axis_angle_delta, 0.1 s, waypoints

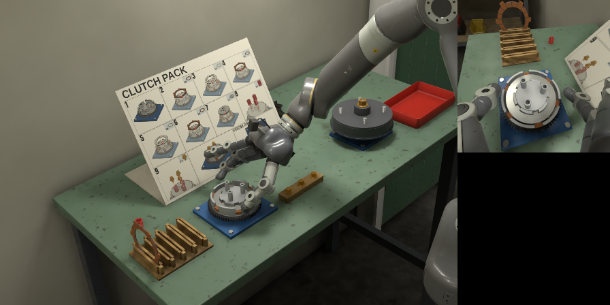R 613 89 68, 48 62 -62, 80 -60 1, 110, tips 0 -70 176, 30 119 162, 0 64 178, -30 118 162. Base. Camera 56 1055 897, 42 -72 -55, -88 -46 -7

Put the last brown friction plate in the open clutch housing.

position: 0.0 -0.1 0.1; rotation: -0.47 -0.68 0.56 0.1; gripper: 11.0; thumb: 0.0 0.2 0.0; index: 0.0 0.5 -0.5; middle: 0.0 0.1 0.0; ring: 0.0 0.6 -0.5
base: 0.0 0.0 0.0
